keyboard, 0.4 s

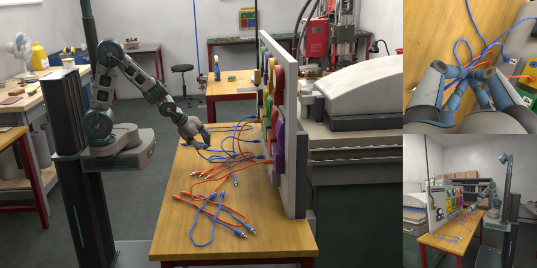R -26 608 1468, 54 78 32, 83 -43 -36, 7, tips 0 -20 154, 9 0 157, 0 7 156, -16 0 154. Base. Camera 1522, -3 36 93, 100 7 0

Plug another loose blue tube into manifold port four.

> d54 f2 s19 i4 e21 l6 x7 ring 0 0 1
